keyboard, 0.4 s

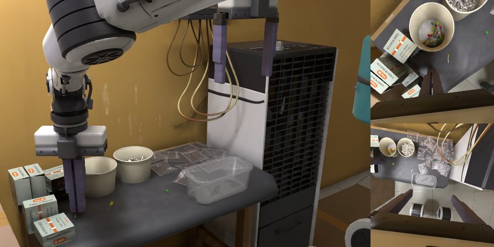R 131 165 836, 0 100 0, 82 0 57, 128. L -219 414 702, 0 100 0, 100 0 3, 4. Camera 441, 0 32 95, 100 -1 0

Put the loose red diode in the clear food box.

R> d37 r26 w11 L> d54 r56 w20 q7 x4
